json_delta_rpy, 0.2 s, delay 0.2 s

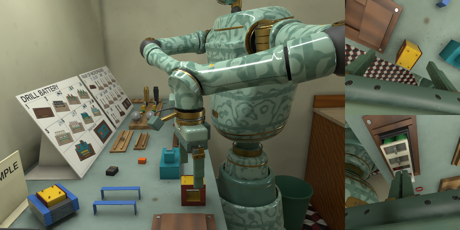R 286 15 890, -9 -32 -94, 96 -27 0, 3. L 379 400 901, 0 0 -100, 0 -100 0, 110. Base. Camera 528 912 1198, -20 -94 -29, -97 22 -3

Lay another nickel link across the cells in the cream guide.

{"right": {"position": {"x": 0.1, "y": -0.7, "z": -6.7}, "rotation": {"roll": 0.0, "pitch": 0.0, "yaw": 0.5}, "grip": 0.00}}
